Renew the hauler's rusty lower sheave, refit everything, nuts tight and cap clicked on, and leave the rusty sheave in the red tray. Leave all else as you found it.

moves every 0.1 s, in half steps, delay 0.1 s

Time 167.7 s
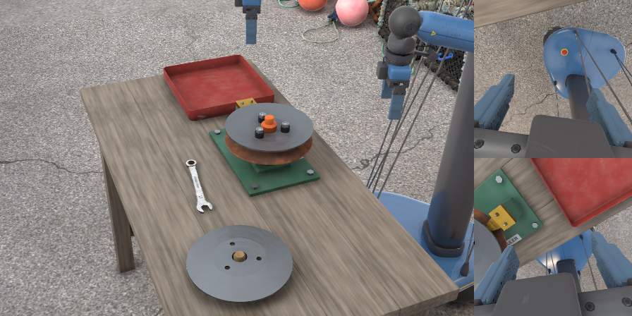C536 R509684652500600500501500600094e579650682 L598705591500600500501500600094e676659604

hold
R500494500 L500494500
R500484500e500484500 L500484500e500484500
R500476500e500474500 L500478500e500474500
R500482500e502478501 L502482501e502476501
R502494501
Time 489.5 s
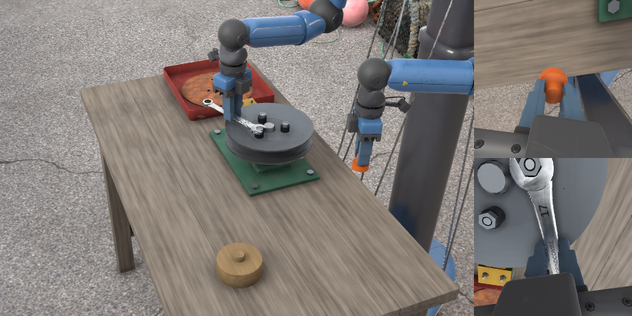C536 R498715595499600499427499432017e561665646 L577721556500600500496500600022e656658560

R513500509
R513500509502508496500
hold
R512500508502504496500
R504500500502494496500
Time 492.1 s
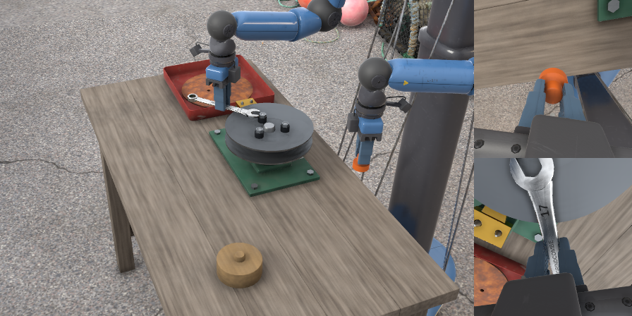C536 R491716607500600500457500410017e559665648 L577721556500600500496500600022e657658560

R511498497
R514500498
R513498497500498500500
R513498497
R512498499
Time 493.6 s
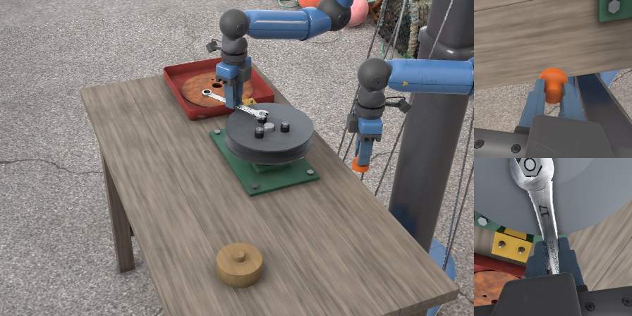C536 R499716612500600499435499424017e568667653 L577721555500600500496500600022e656658560

R519498516501522498500
hold
hold
hold
R504498502504494497500
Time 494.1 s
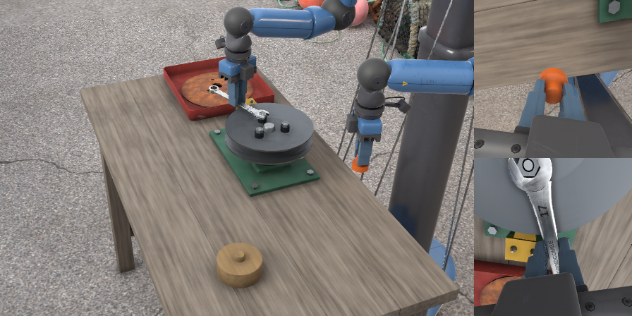C536 R500716613499600499427498431018e570667654 L576721555500600500496500600022e656658560

R494498495504484497500
R486498497501486498500
R480498508
R475500514
R474498516
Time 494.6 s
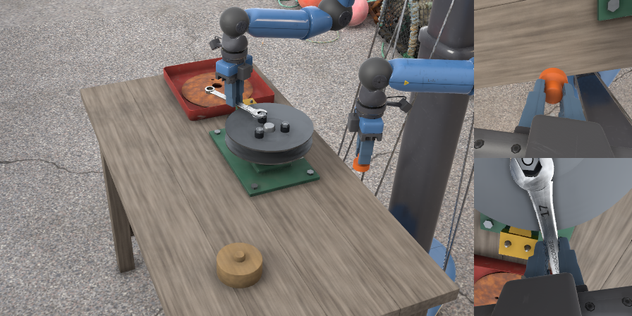C536 R497716613500600499433500426017e565666652 L577721556500600500496500600022e657658560

R486484511502500501500
R503472504500506500500
R527472500500520500500
R550480499500532500500
R572488496500546500500
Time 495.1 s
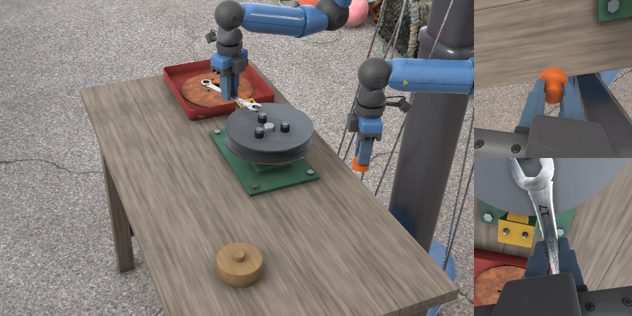C536 R498711615500600500426500433017e568667654 L577721556500600500496500600022e656658560

R589494497500556500500
R596498498500558500500
R590504499498556499500
R572510499499548497500
R552516500499536497500
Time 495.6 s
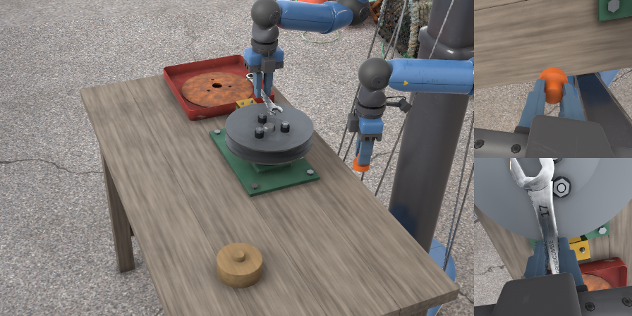C536 R519710615499600500404499474017e582667663 L577721556500600500496500600022e656658560

R526524498500520500500
R508526497
R501516498
R500504500498500499500
hold
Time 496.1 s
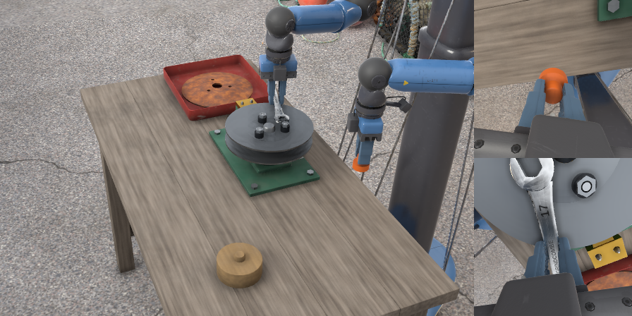C536 R527716614500600500400500491017e586666667 L577721556500600500496500600022e656658560

R500498500500500500500
hold
R502498496
R503498490
R504498488
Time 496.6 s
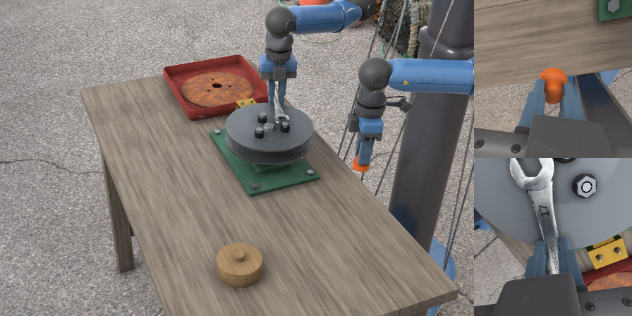C536 R527716614500600500400500491017e586666667 L577721556500600500496500600022e657658560

R503500490
R505500491
R505498491
R505498491
R505498489
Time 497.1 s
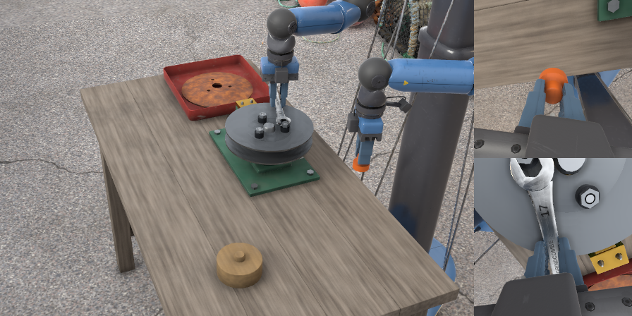C536 R528716611500600500400500491017e584666667 L577721556500600500496500600022e656658560

R504498488
R506498485 L500500500
hold
hold
hold
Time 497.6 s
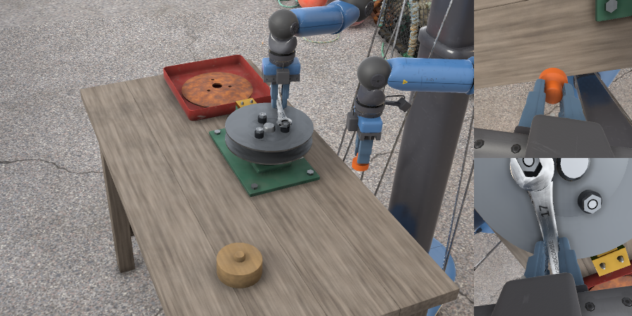C536 R529716609500600500400500492017e584666667 L577721556500600499496501600022e656658560

R501500498
R501500498498500499500
R512498499500510500500
R523498498500522500500
R533498497500534500500
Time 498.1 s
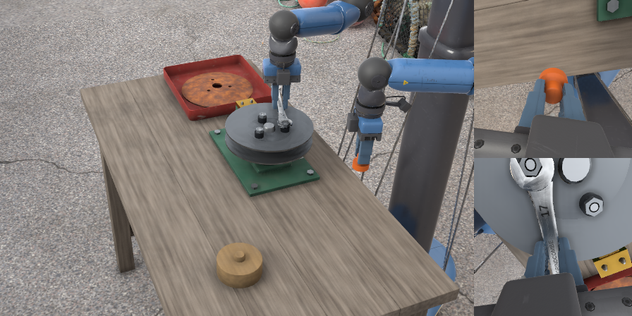C536 R530716609499600500400499497017e584666668 L577721556500600499496501600022e656658560

R539498495498540499500
R538498492499538497500
R533498492499534497500
R522498493499520497500
hold
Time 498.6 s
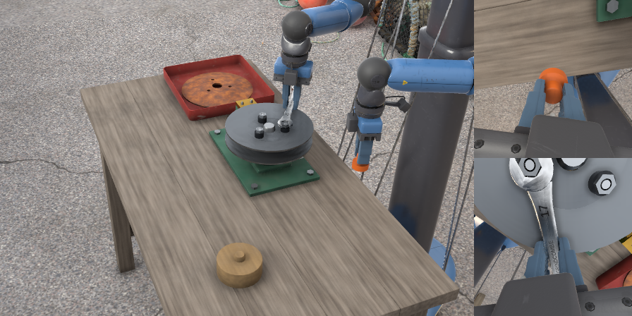C536 R536716609498600500404498527018e586665672 L576721556500600499496501600022e656658560

hold
R516498495499508497500
hold
hold
R500500500498490495500 L505488498
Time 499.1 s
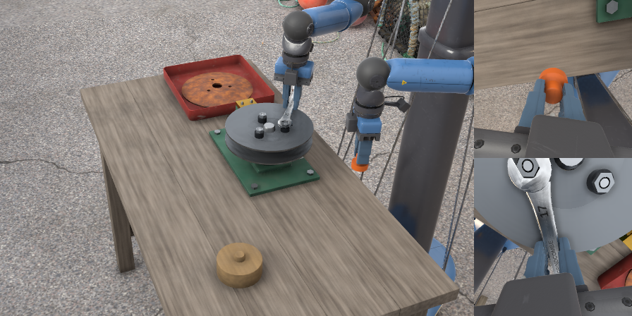C536 R536716609498600500404498528018e586665672 L576721556500600499496501600022e656658560

R487500504498476495500 L505476498
R487498511501482498500 L504474497
R494498520 L501478498
R497498532 L499486502
R496496543
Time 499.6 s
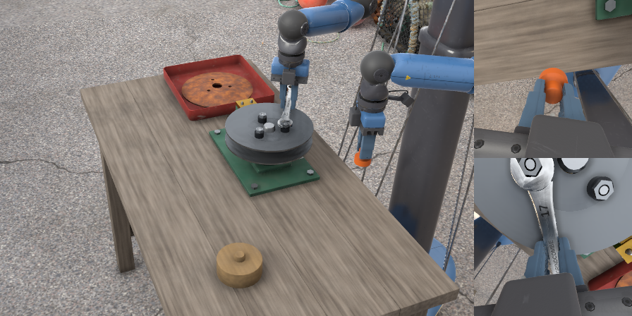C536 R534715609500600499401500517017e587665671 L577716555500600500496500600022e657658560

R496486543 L499498506500500500500
R493472528504500502500
R477472506504498502500
R455478483505494503500
R428482456503494504500
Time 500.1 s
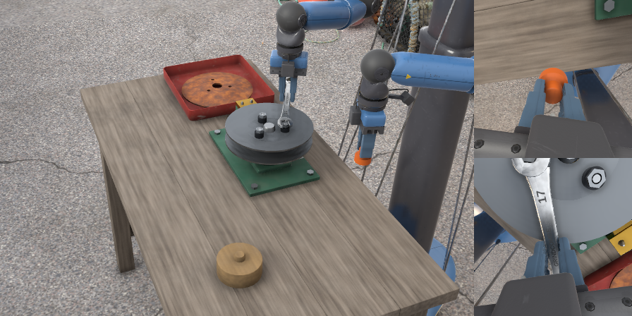C536 R533711612502600500401502512018e585666668 L577715556500600500496500600022e657658560

R404484428496496507500
R396490410494496508500
R415502425499492502500
R454500458
R491496491
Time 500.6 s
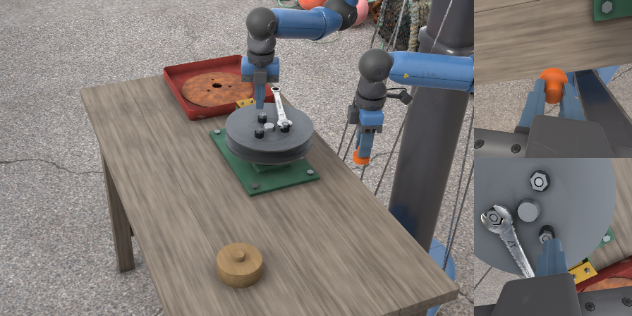C536 R511710595501600500400501502000e567666650 L576716555500600500496500600022e656658560

R506496505499500502500
hold
hold
hold
hold
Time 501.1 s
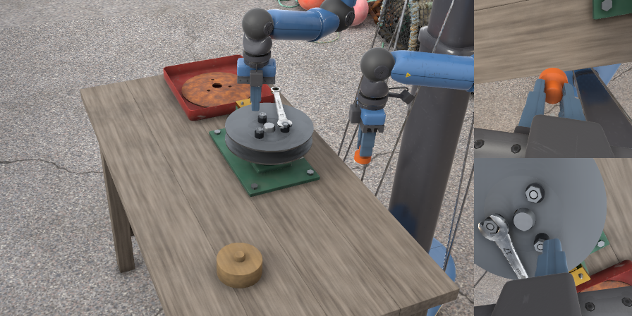C536 R512709595500600500400500502000e567666650 L577715556500600500496500600022e657658560

hold
hold
hold
R512498511500498500536
R525500522500496500500
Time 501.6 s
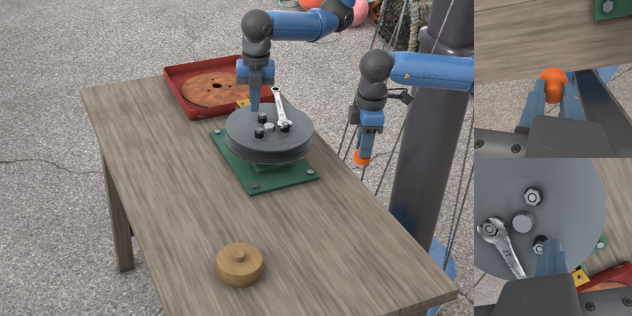C536 R512709595500600500400500502000e568667651 L577715556500600500496500600022e657658560

R538500535500494500500
R551500544500492500500
R554500548500490500500
R550500546500492500500
R540500536500494500500
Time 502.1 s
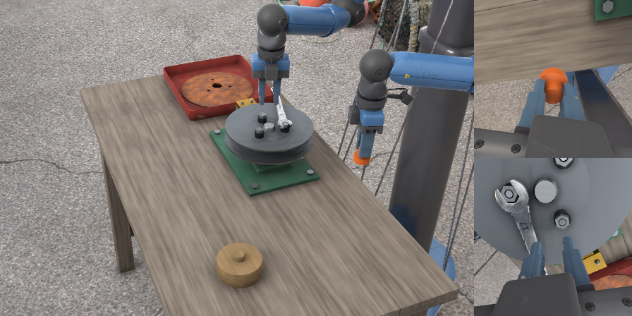C536 R524709606500600500400500495036e580667663 L577715556500600500496500600022e657658560

R525500522
R512500508501498498500
R504500502
hold
hold
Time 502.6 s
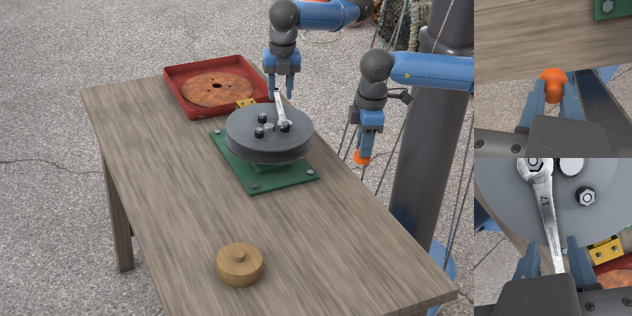C536 R529709610500600500400500493036e583666666 L577716556500600500496500600022e657658560

R501518489493502501491
R503536481488502501500
R502530488491502500500
R500516496
R500512500
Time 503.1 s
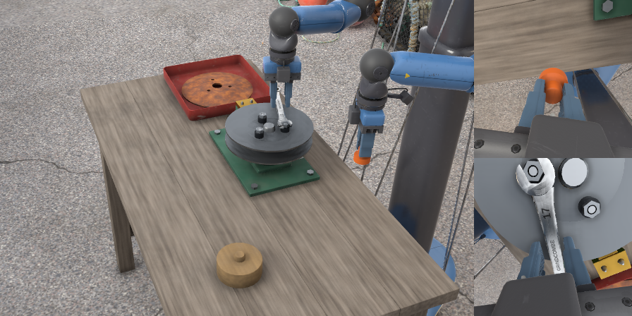C536 R529715608500600494400500494027e585666667 L577715556500600500496500600022e657658560

R500510500500500500473
R500506500
hold
hold
hold
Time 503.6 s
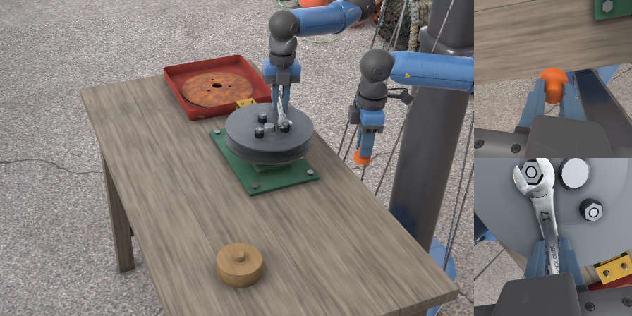C536 R529716608500600494400500494017e585666667 L577715556500600500496500600022e657658560

R500498500504500500500
R501496498506500501500
R502494496508500502500
R502494496509500500500
hold
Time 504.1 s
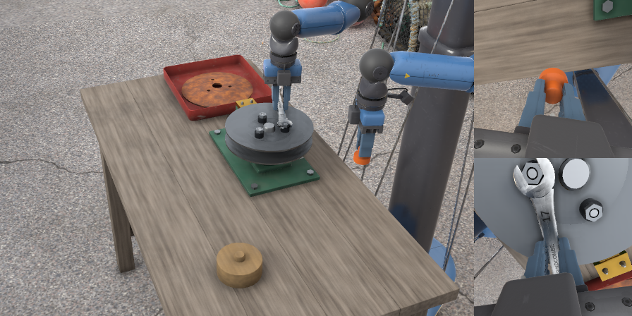C536 R529715607500600499400500494017e583666666 L577715556500600500496500600022e657658560

R501498498
R501498498
hold
R501498498500502500500
R510496498500510500500
R519496498500520500500
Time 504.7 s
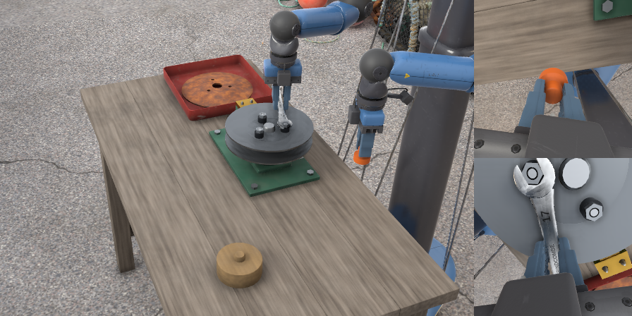C536 R530715607499600500400499497017e583666667 L577715556500600500496500600022e657658560

R527496496500530500500
R532496494498536499500
R531496491498536499500
R529496492499532497500
R520496492499520497500
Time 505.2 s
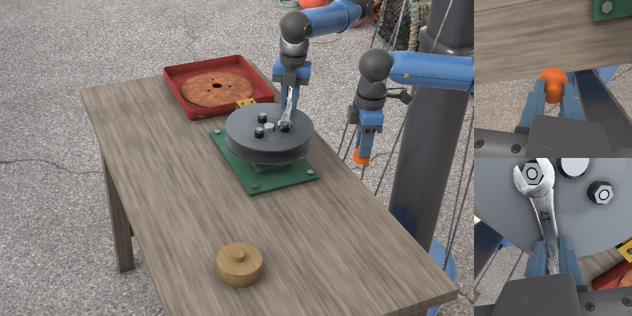C536 R536715607499600501404499526017e584666670 L577715556500600500496500600022e657658560

hold
hold
hold
R505496496499502497500
R499496497499498497500
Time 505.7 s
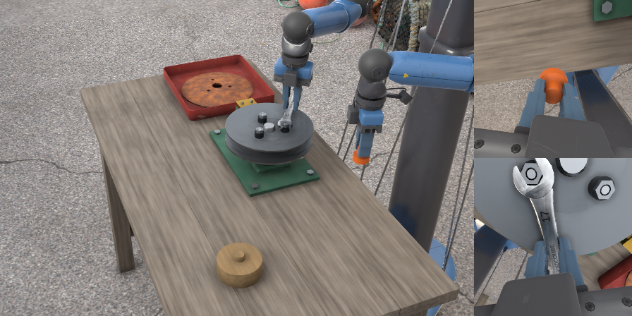C536 R536715607499600501404499528018e584666670 L576715556500600500496500600022e657658560

R496496500498492499500
R493496501498488499500
R494498499
R496498498498496499500
R499498497
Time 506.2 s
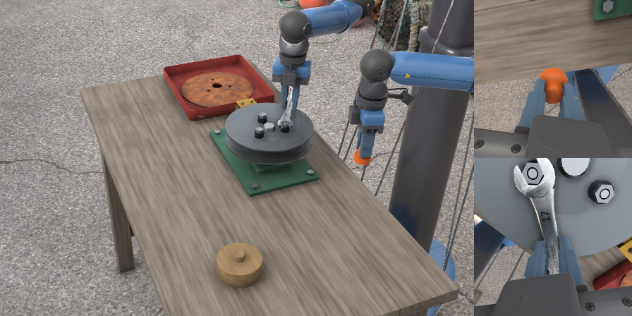C536 R535715607500600500402500522017e584666669 L577715556500600500496500600022e657658560

hold
hold
R498498504500498500500
R498498508
R499498511
R499498511
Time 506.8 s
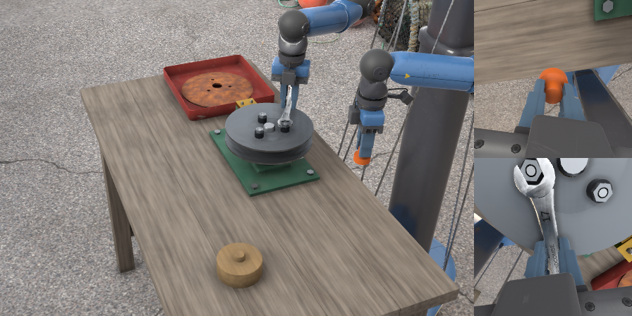C536 R535715608500600500402500520017e585666670 L577716556500600500496500600022e657658560

R500500513
R500500513
R499500511
R499498511
R499498511
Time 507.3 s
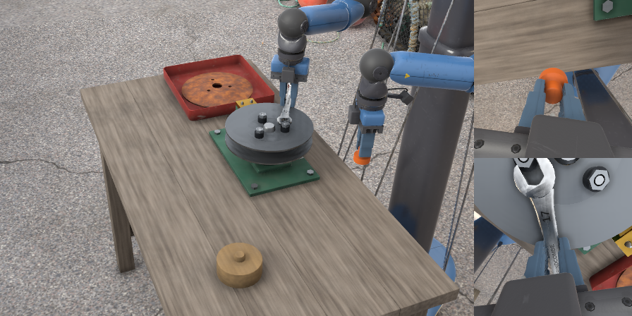C536 R535715612500600500402500521017e587665671 L577715556500600500496500600022e657658560

R499498511
hold
R501498503
hold
hold
R498484499
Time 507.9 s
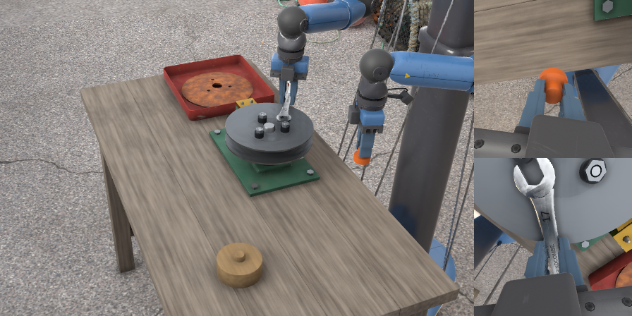C536 R534715613500600500402500521017e588665672 L577715556500600500496500600022e657658560

R494472495500498500500
R479474480500494500500
R460480464500492500500
R440488446500488500500
R427494436500486500500
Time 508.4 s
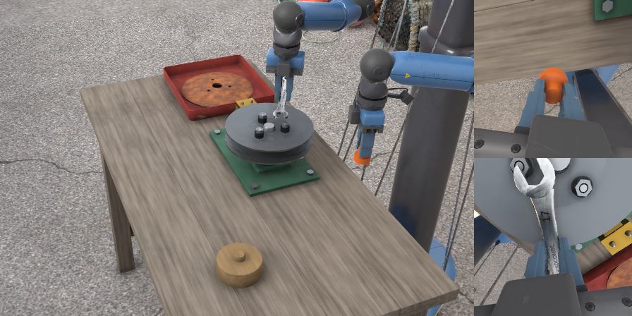C536 R528709608500600500401500516017e580667662 L577715556500600500496500600022e657658560

R421496430500484500500
R421500430499484502500
R420504432499486502500
R422506433499486502500
R423510431499484502500
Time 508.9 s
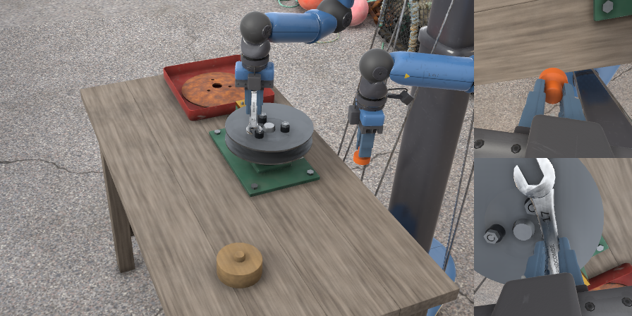C536 R506710588500600500400500501017e560665642 L577715556500600500496500600022e657658560

R423514431499484502500
R423518431500484500500
R425520432500484500500
R426520435497486501500
R432520440497488501500
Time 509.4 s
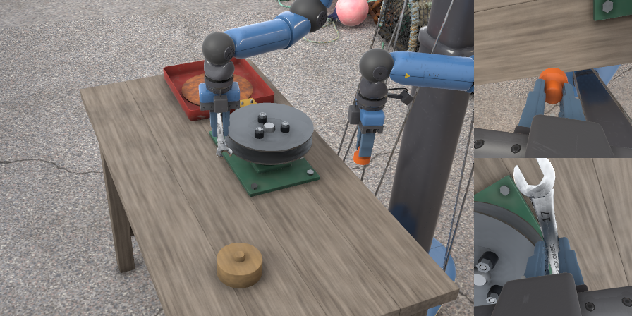C536 R485715569501600501401501486017e540653623 L577716556500600500496500600022e657658560

R447516455499490502500
R465510468499492502500
R483504485
hold
hold
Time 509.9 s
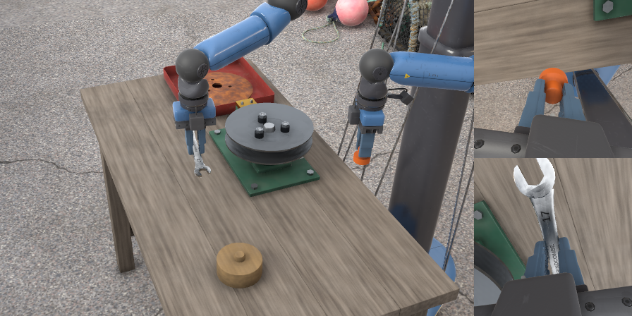C536 R475718559500600500402500479017e531643614 L577716556500600500496500600022e657658560

hold
hold
R500504500 L500504500
R500514500e500516500 L500514500e500516500
R500528500e502534501 L500530500e500534500
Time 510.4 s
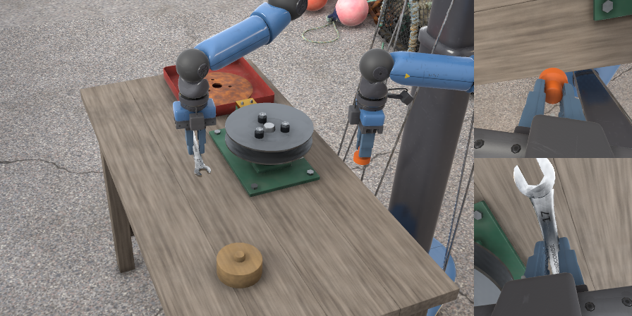C536 R475719560500600500402500479017e531644614 L577716556500600500496500600022e657659560

R500542500e500542500 L500542500e500542500
R500550500e499538497 L500552500e500542500
R500548500e499538497 L500550500e500540500
R500540500e500540500 L500540500e500540500
R500536500e502542501 L502536501e500540500
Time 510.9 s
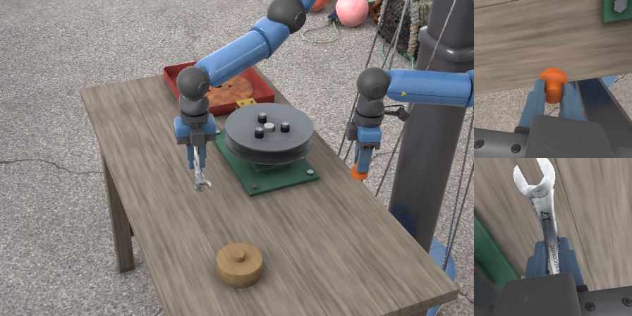C536 R475732560500600500402500479017e530655614 L577729556500600500496500600022e657670560

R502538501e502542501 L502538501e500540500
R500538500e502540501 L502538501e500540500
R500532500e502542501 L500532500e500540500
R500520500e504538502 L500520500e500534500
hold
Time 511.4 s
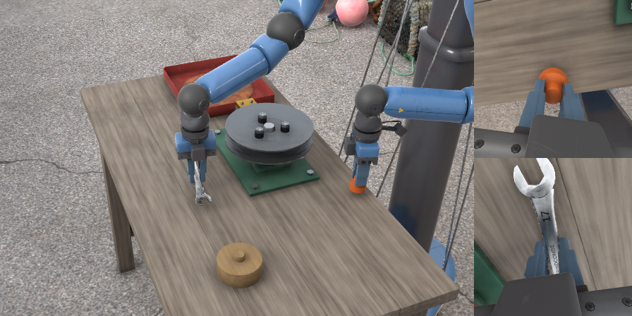C536 R475742560500600500402500479017e531667614 L577739556500600500496500600022e657681560

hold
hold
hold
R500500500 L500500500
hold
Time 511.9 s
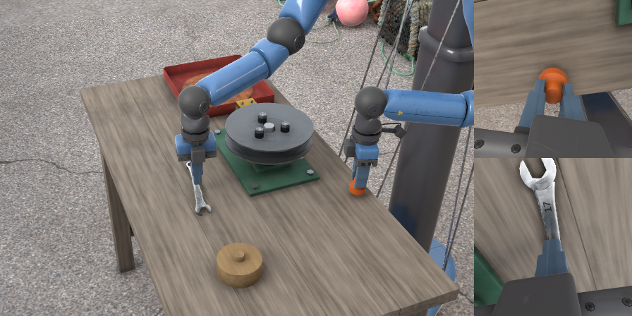C536 R475742560500600500402500479000e531667614 L577739556500600500496500600022e657681560

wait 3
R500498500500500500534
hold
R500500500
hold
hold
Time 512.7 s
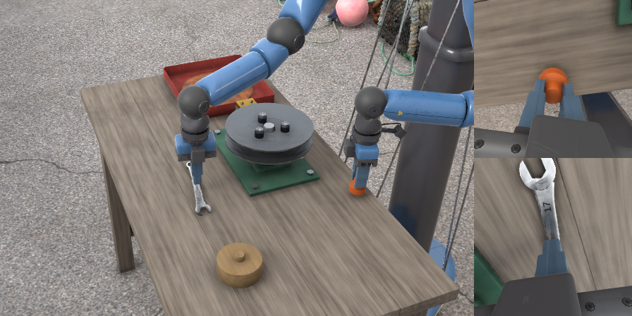C536 R475742560500600500402500479000e531667614 L577739556500600500496500600022e657681560

hold
hold
hold
R500502500
R500514500
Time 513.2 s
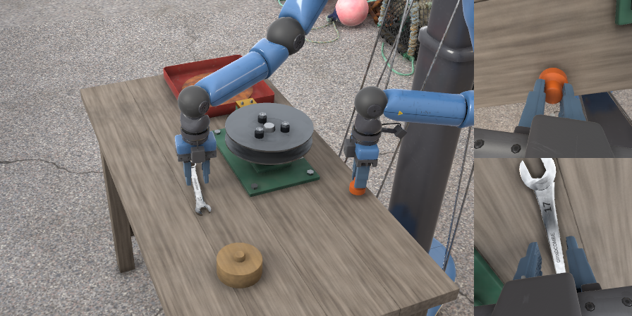C536 R475742560500600500402500479034e531667614 L577739556500600500496500600022e657681560

R498524499
R498526499
R498522499
R500512500
hold
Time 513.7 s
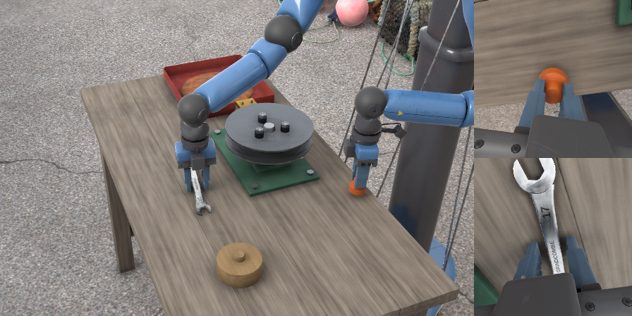C536 R474748559500600500402500479034e529664612 L577739556500600500496500600022e657681560

hold
R500500500500500500466
hold
hold
hold
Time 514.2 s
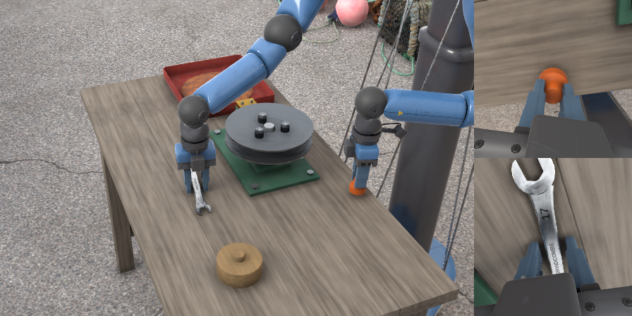C536 R474748559500600500402500479019e529664612 L577739556500600500496500600022e657681560

hold
hold
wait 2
R501482503
R502468505
R501466507
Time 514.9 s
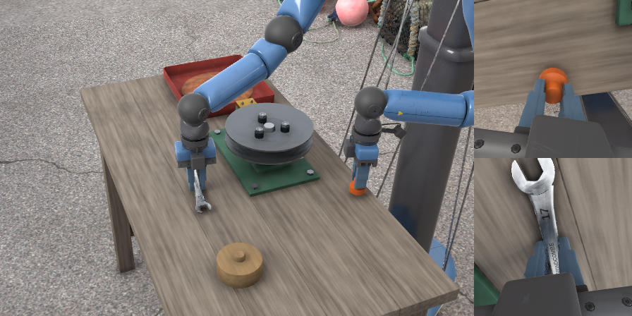C536 R475745560500600500402500479017e529665613 L577739556500600500496500600022e657681560

R502476510
R501498507
R500522504
R499530502
R500526500500500500525
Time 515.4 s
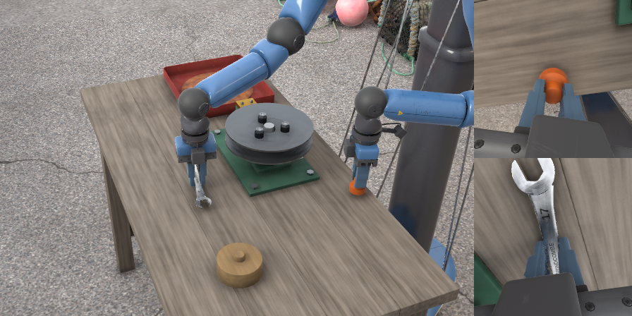C536 R475746562500600500402500479017e530667615 L577739556500600500496500600022e657681560

hold
R500502500
hold
hold
hold
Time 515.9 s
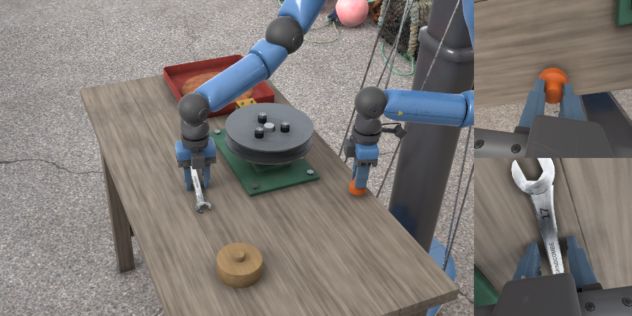C536 R475748561500600500402500479042e530666614 L577739556500600500496500600022e657681560

hold
hold
R502496501 L500494500
R502484501e502486501 L500482500e500484500
R500468500e500466500 L500468500e500466500
R499454497e500458500 L502456501e500458500
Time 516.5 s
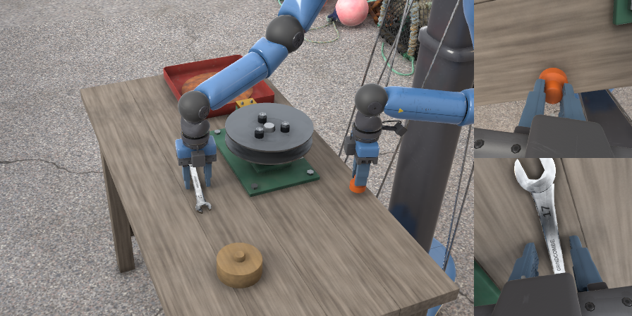C536 R475744561500600500402500479042e530663615 L577735556500600500496500600022e657678560

R500446500e504464505 L502448501e500460500
R502452501e503466504 L500452500e500462500
R502462501e502462501 L500462500e498462499
R500464500e500460500 L500464500e500460500
R500462500e500460500 L500462500e500460500
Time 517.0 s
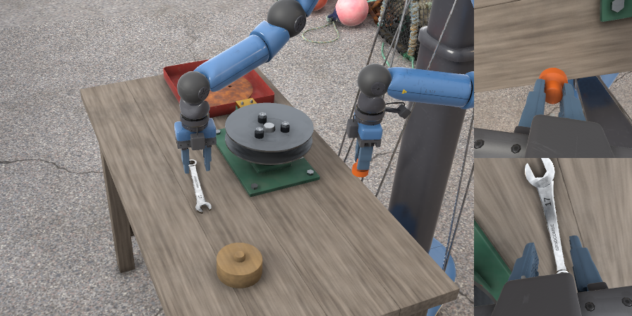C536 R475731561500600500402500479042e531653615 L577723556500600500496500600022e657667560

R500460500e500460500 L500460500e500460500
R500464500e500460500 L500464500e500460500
R500474500e497456496 L500474500e500460500
hold
hold
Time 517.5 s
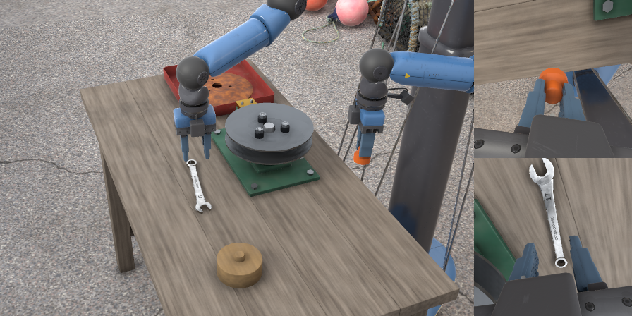C536 R475724561500600500402500479042e530642614 L577715556500600500496500600022e657657560

hold
hold
hold
R493498514 L498484504500502500500
R484498532 L492470507500508500500
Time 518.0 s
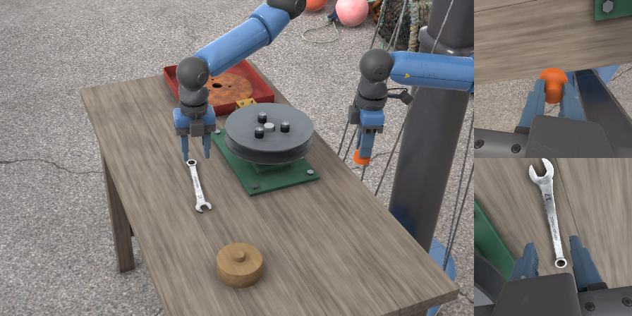C536 R474724563500600500402500479042e530643615 L577714556500600500497500600022e656658560

R472500551 L470470518500520500500
R463500567 L446476531500534500500
R459500576 L423480544500548500500
R456500576 L410484553500556500500
R458502573 L405486554501558498500
